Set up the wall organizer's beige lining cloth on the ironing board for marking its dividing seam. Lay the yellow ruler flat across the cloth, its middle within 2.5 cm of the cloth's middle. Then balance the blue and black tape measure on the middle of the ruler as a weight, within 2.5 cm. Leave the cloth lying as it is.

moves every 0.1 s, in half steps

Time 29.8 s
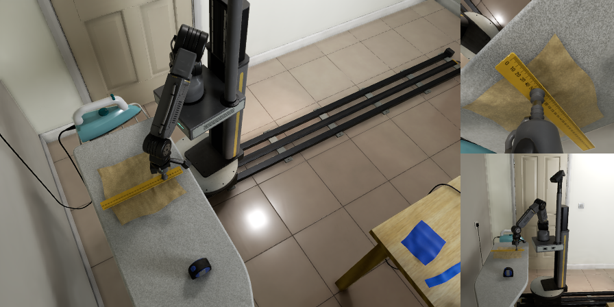C556 R450792415501600497513497401000e475692484

R474522552504500502500
R487528530
R494526511
R499516501
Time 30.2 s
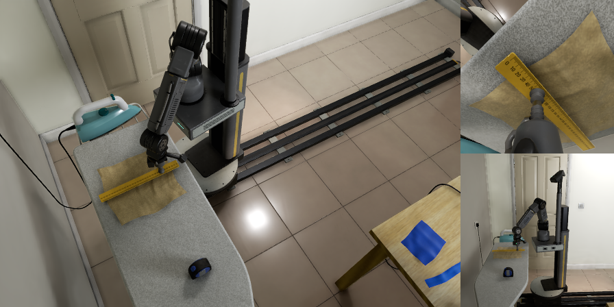C556 R445798425500600500512500401000e475691484

hold
hold
R500500500
R500502500
R500512500
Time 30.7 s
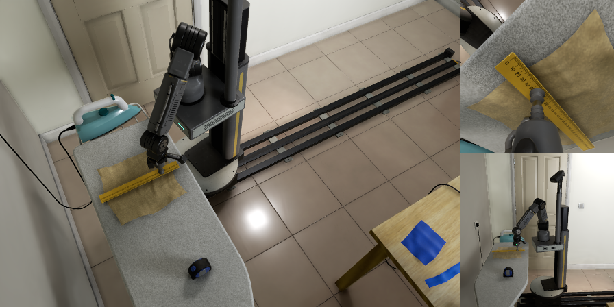C556 R445799425500600500512500401000e474692484

R500522500
R499522501
R499516501
R500508500
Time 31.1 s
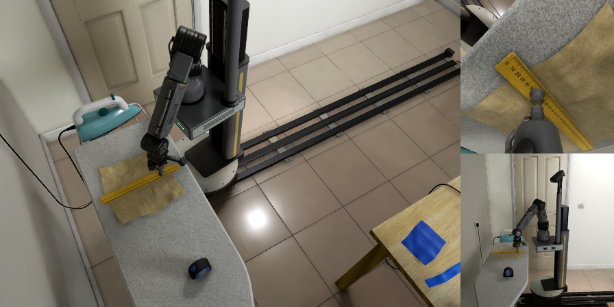C556 R445803425500600500513500401000e474693482

hold
hold
R500502500500500500530
hold
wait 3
